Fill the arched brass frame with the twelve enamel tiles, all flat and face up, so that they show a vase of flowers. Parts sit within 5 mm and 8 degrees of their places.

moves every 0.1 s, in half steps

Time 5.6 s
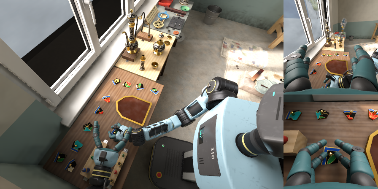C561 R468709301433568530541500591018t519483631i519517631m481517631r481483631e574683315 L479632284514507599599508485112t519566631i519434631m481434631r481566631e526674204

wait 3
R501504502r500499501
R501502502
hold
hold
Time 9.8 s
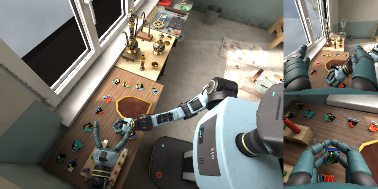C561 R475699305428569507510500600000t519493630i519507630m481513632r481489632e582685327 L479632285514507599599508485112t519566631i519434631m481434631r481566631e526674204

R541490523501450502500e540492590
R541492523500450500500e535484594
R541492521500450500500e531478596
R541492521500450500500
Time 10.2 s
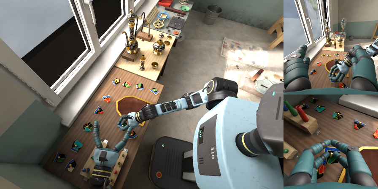C561 R482697308428568487482500598000t519493630i519507630m481513632r481489632e588683341 L479632285514507599599508485112t519566631i519434631m481434631r481566631e526674204

R541494521500450500500
R541496523500452500500
R541498523500452500500
R540498523500450500500
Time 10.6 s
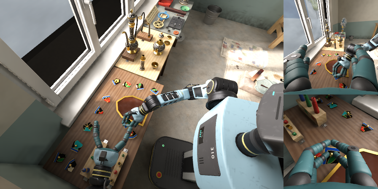C561 R488697311434568468456499590000t519493630i519507630m481513632r481489632e593677355 L479633285514507599599508485112t519566631i519434631m481434631r481566631e526674204

R540498523500450500500
R540500523500450500500
R540500523500450500500
R540502523500450500500
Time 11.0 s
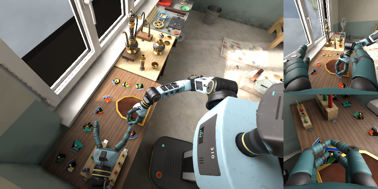C561 R495697314446568451433499574000t519493630i519507630m481513632r481489632e596669367 L479633285514507599599508485112t519566631i519434631m481434631r481566631e526674204

R540502523500452500500
R540504523500452500500
R540504523499452498500
R540506523499450498500
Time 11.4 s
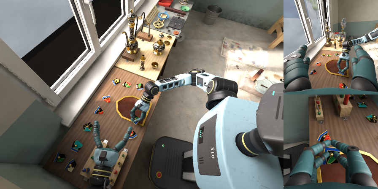C561 R502698318461568438415499553000t519493630i519507630m481513632r481489632e597663374 L479632285514507599599508485112t519566631i519434631m481434631r481566631e526674204

R539506522500452500500
R535508519500456500500
R531518514500464500500
R525530511500472500500
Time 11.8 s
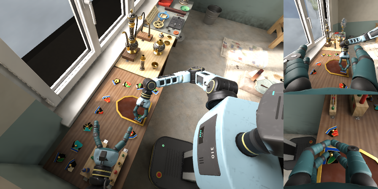C561 R508700321476568431405499532000t519493630i519507630m481513632r481489632e595661376 L479632285514507599599508485112t519566631i519434631m481434631r481566631e526674204

R516534506500482500500
R508532503
R503522501
hold
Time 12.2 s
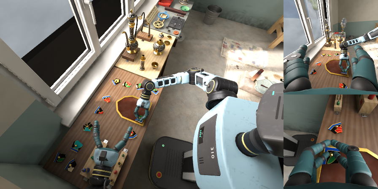C561 R509705321480568429403499526000t519493630i519507630m481513632r481489632e595662375 L479633285514507599599508485112t519566631i519434631m481434631r481566631e526674204

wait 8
R501498497
hold
hold
R504500498
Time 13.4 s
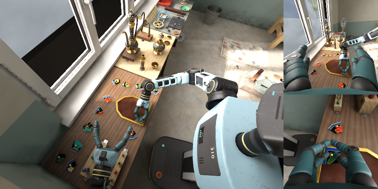C561 R509705321480568429403499526000t519493630i519507630m481513632r481489632e595662374 L479633285514507599599508485112t519566631i519434631m481434631r481566631e526674204

R504502498
R504506498
R502508499
R503508496
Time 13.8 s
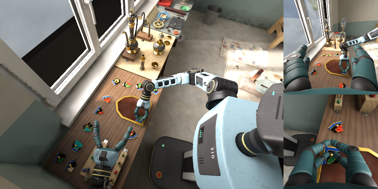C561 R509706321481568429403499526000t519493630i519507630m481513632r481489632e595662374 L479632285514507599599508485112t519566631i519434631m481434631r481566631e526674204

R504506494
R504504494
R503504496
hold
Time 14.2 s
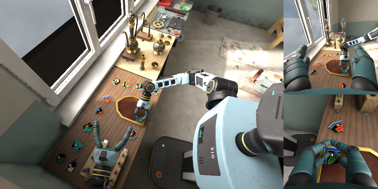C561 R509708321480568430403499526000t519493630i519507630m481513632r481489632e595663374 L479633285514507599599508485112t519566631i519434631m481434631r481566631e526674204

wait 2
Rt500501500i500499499m500494498r500505498
Rt500495501i500504500m500499499r500499499
Rt500489501i500511501m500505500r500493500
Rt500488501i500512501m500506500r500491500
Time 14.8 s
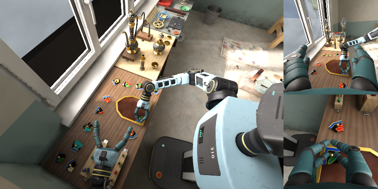C561 R509708321480568430403499526001t519491631i519508630m481514632r481488631e595663374 L479633285514507599599508485112t519566631i519434631m481434631r481566631e526674204

Rt500491500m500506499r500492500
hold
Rm500502500r500498500
hold
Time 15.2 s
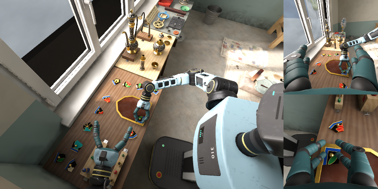C561 R509708320481568429403499526023t519480631i519519631m481520631r481480631e595663374 L479633285514507599599508485112t519566631i519434631m481434631r481566631e526674204

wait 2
R501484497t500497500i500503500m500502500r500497500
R500468496
R493448485498504501500
R486440469496512502500
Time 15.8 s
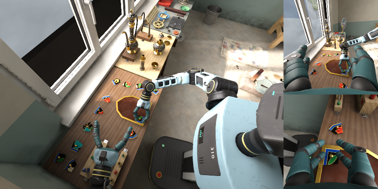C561 R509704320480568430404499527028t519478631i519522631m481522631r481478631e595662375 L479632285514507599599508485112t519566631i519434631m481434631r481566631e526674204

R470450439493522503500
R456470415490532502500
R450494402488536503500
R449510405487538506500
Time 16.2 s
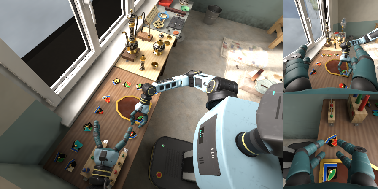C561 R503698309469565431409500540029t519477631i519522631m481522631r481477631e592665371 L479632285514507599599508485112t519566631i519434631m481434631r481566631e526674204

R458522418489532505500
R467528434492526506500
R480530456495516504500
R490528474497510504500
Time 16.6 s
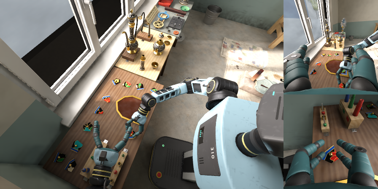C561 R496702297457560433416500554029t519477631i519522631m481522631r481477631e590672363 L479632285514507599599508485112t519566631i519434631m481434631r481566631e526674204

R497520488
hold
hold
hold
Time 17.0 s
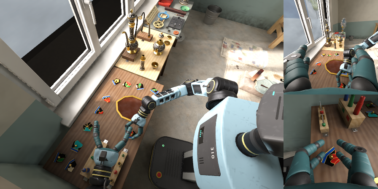C561 R495704296455560433417500556029t519477631i519522631m481522631r481477631e591673362 L479632285514507599599508485112t519566631i519434631m481434631r481566631e526674204

hold
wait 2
R503512501t500505500i500494500m500494500r500506500
R503524501
R503528501t500505500m500494500
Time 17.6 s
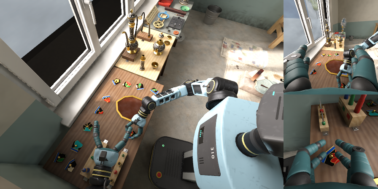C561 R495706296455560433417500556022t519481631i519519631m481519631r481481631e591674362 L479632285514507599599508485112t519566631i519434631m481434631r481566631e526674204

R501524502t500505500i500494500m500494500r500506500
Rt500505500i500494500m500494500r500506500
Rt500505500i500494500m500494500r500506500
R502502499t500505500i500494500m500494500r500506500
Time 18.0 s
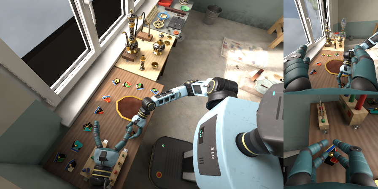C561 R495709296455560433417500556010t519486631i519513631m481513632r481486632e591674361 L479632285514507599599508485112t519566631i519434631m481434631r481566631e526674204

Rt500505500i500494500m500499500r500506500
Rt500505500i500494500m500499499r500501499
R502504499t500505500i500495500r500501499
Rt500505500
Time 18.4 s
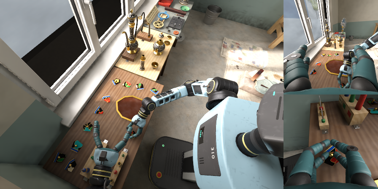C561 R496709296455560433417500556000t519492631i519506632m481513632r481488631e591674361 L479633285514507599599508485112t519566631i519434631m481434631r481566631e526674204

Rt500503498i500495497m500492497r500508497
Rt500506496i500488493m500485494r500515494
Rt500501498i500495497m500492498r500508498
hold
Rm500493498
R500502500
R500500500i500497498
R500494500
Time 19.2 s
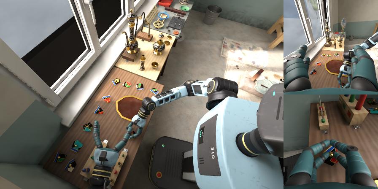C561 R496709296455560433417500556000t519492630i519505631m481512632r481489631e591674361 L479632285514507599599508485112t519566631i519434631m481434631r481566631e526674204

R502488499
R502478499
R502472499
R502470499
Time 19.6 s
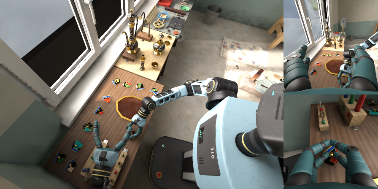C561 R496706296455560434417500556000t519492630i519506630m481513632r481489632e591674362 L479632285514507599599508485112t519566631i519434631m481434631r481566631e526674204

R502472499
R502476499
hold
hold
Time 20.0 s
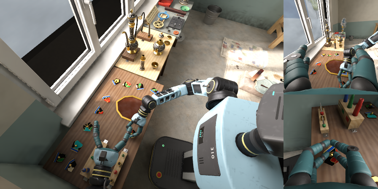C561 R496703296455560434417500556000t519492630i519506630m481513632r481489632e591673362 L479632285514507599599508485112t519566631i519434631m481434631r481566631e526674204

hold
hold
R500490504500506500500
R496482511500512500500
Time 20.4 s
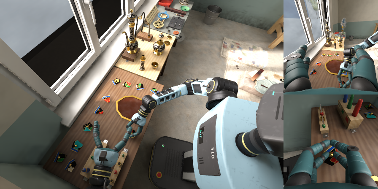C561 R495702296454560434418500557000t519492630i519506630m481513632r481489632e591673362 L479633285514507599599508485112t519566631i519434631m481434631r481566631e526674204

R492478521500522500500
R488480530500530500500
R485484538500538500500
R483486543500542500500
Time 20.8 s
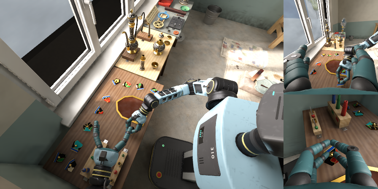C561 R493699302444560443428500570000t519492630i519506630m481513632r481489632e594673362 L479633285514507599599508485112t519566631i519434631m481434631r481566631e526674204

R482486546500546500500
R482488546500548500500
R481490549502548499500
R481492549502548499500
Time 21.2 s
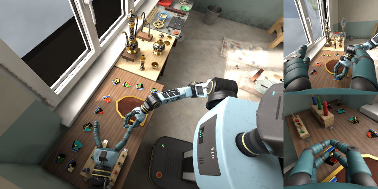C561 R489697310432560459449500586000t519492630i519506630m481513632r481489632e598675359 L479632285514507599599508485112t519566631i519434631m481434631r481566631e526674204

R481492549503550501500
R481494549501550502500
R483494548501550502500
R483496548500550500500
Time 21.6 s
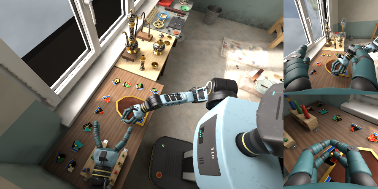C561 R486697317423560477471500596000t519492630i519506630m481513632r481489632e600679350 L479632285514507599599508485112t519566631i519434631m481434631r481566631e526674204

R483498548502550499500
R481500549502550499500e491522438
R481502549502548499500
R483502548503548501500
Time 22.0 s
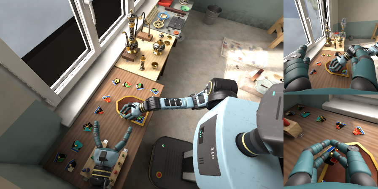C561 R482697327420560501501500600000t519492630i519506630m481513632r481489632e599683340 L479632285514507599599508485112t519566631i519434631m481434631r481566631e526674204

R483502548501548502500
R481504549501550502500
R480504547502550499500
R480508547502550499500
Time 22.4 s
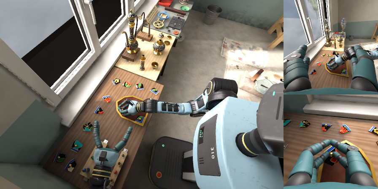C561 R479698335423560523528499596000t519492630i519506630m481513632r481489632e596685330 L479632285514507599599508485112t519566631i519434631m481434631r481566631e526674204

R483508543502546499500e457504450
R484510541502542499500e459500459
R487520533502534499500e468500469
R489530525501526502500e477498475
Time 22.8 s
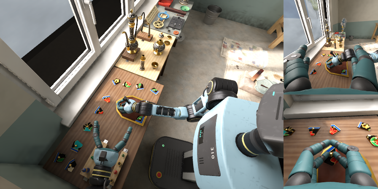C561 R476700342431560540549499587000t519492630i519506630m481513632r481489632e589686323 L479633285514507599599508485112t519566631i519434631m481434631r481566631e526674204

R495536513500516500500e489500485
R499532507
R503520501500504500500
R503510501
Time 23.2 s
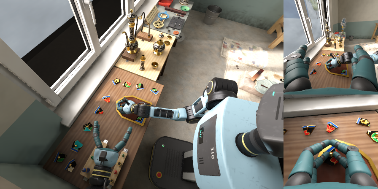C561 R476705344433560543553499585000t519492630i519506630m481513632r481489632e588686321 L479633285514507599599508485112t519566631i519434631m481434631r481566631e526674204

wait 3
R502498499
hold
hold
R502500499
R501504497498498501500
R501506497
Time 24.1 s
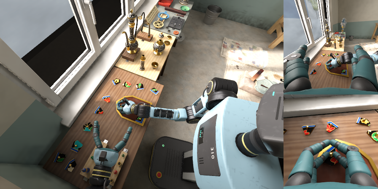C561 R476706344433560543553499585000t519492630i519506630m481513632r481489632e589686321 L479633285514507599599508485112t519566631i519434631m481434631r481566631e526674204

R502508499
R500508500
R498508501
R496506502
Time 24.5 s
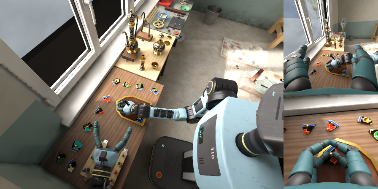C561 R476707344432560542553500585000t519492630i519506630m481513632r481489632e589686321 L479633285514507599599508485112t519566631i519434631m481434631r481566631e526674204

R498504501
hold
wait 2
Rt500501500i500498500m500494498r500505498
Rt500494501i500506501m500500499r500499499
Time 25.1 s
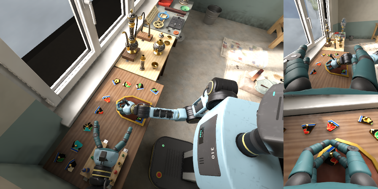C561 R475708344432560542553500585000t519492630i519506630m481513632r481489632e588686321 L479632285514507599599508485112t519566631i519434631m481434631r481566631e526674204

Rt500488501i500514501m500507499r500491499
Rt500486500i500516500m500510499r500489499
Rt500490500m500510500r500488500
Ri500507500m500509500r500490500
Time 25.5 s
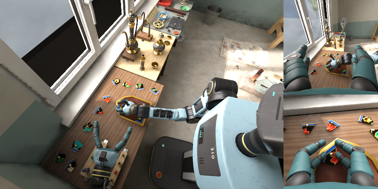C561 R475708344432560542553500585024t519479631i519519631m481520631r481480631e588686321 L479633285514507599599508485112t519566631i519434631m481434631r481566631e526674204

Rm500506500r500493500
Rr500497500
Rm500499500r500501500
Rr500503500
R502490499m500497500
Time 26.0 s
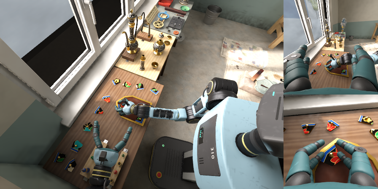C561 R475708344432560542553500585028t519478631i519522631m481524631r481476631e588686321 L479632285514507599599508485112t519566631i519434631m481434631r481566631e526674204

R502476499
R492456506501500502500
R475440518
R451442536502500504500e440492523
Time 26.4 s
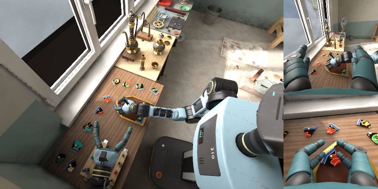C561 R474703345432560543553500585028t519478631i519522631m481523631r481477631e586685321 L479632285514507599599508485112t519566631i519434631m481434631r481566631e526674204

R423458553e419486533
R407482565502500504500e408478540
R400502571503500505500e408474539
R409516565e420472533
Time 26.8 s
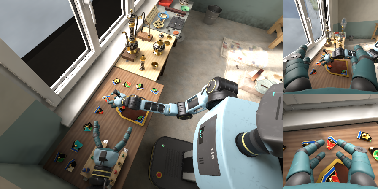C561 R460698354431558543553499585028t519478631i519522631m481523631r481477631e573683326 L479633285514507599599508485112t519566631i519434631m481434631r481566631e526674204

R425526552e433474527
R445530539502500504500e452478520
R467530524
R484526514
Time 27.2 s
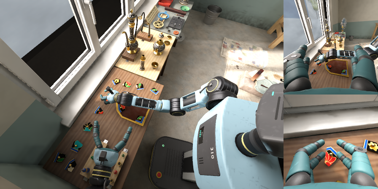C561 R449703361430557544553500585028t519478631i519522631m481523631r481477631e564679330 L479633285514507599599508485112t519566631i519434631m481434631r481566631e526674204

hold
hold
hold
hold
hold
